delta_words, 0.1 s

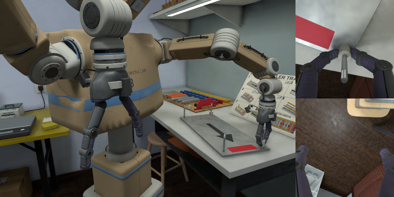R -68 183 366, 0 100 0, 59 0 81, 126, tips 0 -74 146, 0 74 147. L 468 395 771, -1 100 0, 79 0 61, 15, tips 0 16 145, 0 -16 146. Base. Camera 428, -1 24 97, 100 3 0

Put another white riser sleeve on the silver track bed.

R right 0i500500500 L down 4 near 1 tipaway 0 close 14t500500500i500501500 B500500500
